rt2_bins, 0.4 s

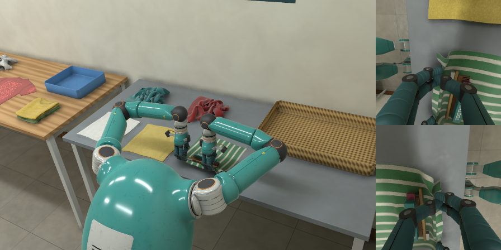R 408 -65 41, -6 0 -100, -100 0 6, 0, tips 0 0 141, 12 1 143, -12 4 145. L 412 79 42, -7 0 -100, 100 1 -7, 0, tips 0 -1 141, 12 1 143, -12 1 144. Base. Camera -703 -715 1153, 69 46 -56, 50 -86 -10

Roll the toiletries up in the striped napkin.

0 139 128 136 128 142 128 255 128 128 128 128 128 128 128 128 128 138 128 135 128 140 128 254 128 128 128 128 128 128 128 128 128 128 128 128
